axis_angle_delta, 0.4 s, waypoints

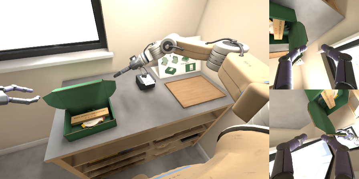R 561 -227 230, 40 73 -55, -64 65 41, 35, tips 0 -26 146, 0 25 146. L 624 160 230, 45 -61 -66, 89 39 24, 36, tips 0 26 146, 0 -26 146. Base. Head -32 43. Camera 90 -44 589, 62 -38 -69, -52 -85 0

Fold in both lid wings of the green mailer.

right position: 0.0 1.7 -2.3; rotation: -0.99 0.10 -0.12 7.2; gripper: 2.5; thumb: 0.0 0.5 0.0; index: 0.0 -0.5 0.0
left position: -0.4 -1.7 -2.4; rotation: 0.10 0.68 0.73 4.1; gripper: 2.7; thumb: 0.0 -0.5 0.0; index: 0.0 0.4 0.0
base: 0.0 0.0 0.0
